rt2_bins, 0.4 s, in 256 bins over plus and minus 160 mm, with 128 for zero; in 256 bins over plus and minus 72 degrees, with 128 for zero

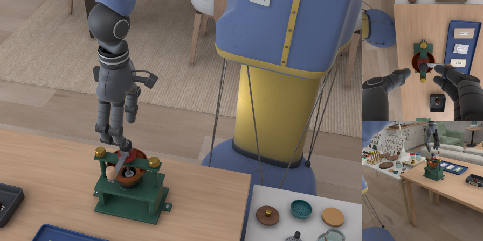R 737 -188 265, -1 1 -100, 99 12 0, 55, tips 0 -40 177, 15 38 178, -15 38 178. Camera 1332 227 925, -68 -31 -67, -41 91 0

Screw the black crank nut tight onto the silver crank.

0 128 128 159 128 128 128 28 128 102 128 128 154 128 128 152 128
